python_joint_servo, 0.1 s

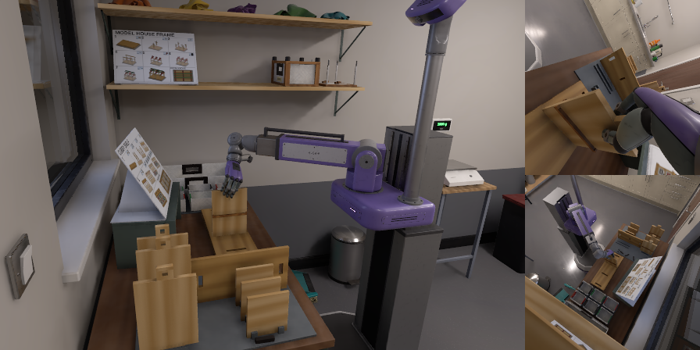R joints 32 91 66 39 -97 -132, 563 -180 219, 36 -1 -93, -10 99 -5, 8, tips 15 34 122, 21 58 122, 4 56 123, -12 55 119, -28 54 107. Torso joints 710. Base. Camera 820 1174 757, -27 -91 -31, -96 27 3
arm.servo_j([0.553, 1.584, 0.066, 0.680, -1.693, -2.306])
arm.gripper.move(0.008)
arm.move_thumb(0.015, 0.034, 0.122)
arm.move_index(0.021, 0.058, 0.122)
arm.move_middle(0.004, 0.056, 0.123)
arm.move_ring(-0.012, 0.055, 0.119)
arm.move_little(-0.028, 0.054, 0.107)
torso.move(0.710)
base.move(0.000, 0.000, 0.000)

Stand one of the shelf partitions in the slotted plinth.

arm.gripper.move(0.010)
arm.move_middle(0.004, 0.057, 0.123)
arm.move_ring(-0.012, 0.057, 0.119)
arm.move_little(-0.028, 0.056, 0.107)
base.move(0.000, 0.000, 0.001)
